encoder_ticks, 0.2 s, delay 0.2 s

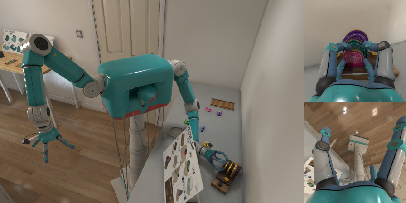R joints 8 146 -51 130 -46 38 18, 201 -527 328, 0 2 -100, -86 50 1, 126, tips 0 -73 123, 96 0 109, 0 72 123, -95 0 110. L joints 14 23 -44 67 96 59 76, 539 329 95, 94 33 8, 20 -73 66, 64, tips 0 31 121, 21 0 120, 0 -46 123, -40 0 123. Torso joints 650. Base. Camera 985 -428 1058, -72 40 -57, 47 88 2
2144,3715,1470,3528,1529,2481,2255,126,0,-73,123,96,0,109,0,72,123,-95,0,110,2211,2310,1545,2809,3140,2724,2912,64,0,31,121,21,0,120,0,-46,123,-40,0,123,650,0,0,2048

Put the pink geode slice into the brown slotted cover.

2144,3716,1470,3529,1529,2481,2256,126,0,-73,123,97,0,109,0,73,123,-97,0,108,2201,2322,1560,2846,3182,2690,2868,49,0,31,121,21,0,120,0,-28,121,-26,0,120,650,0,0,2048
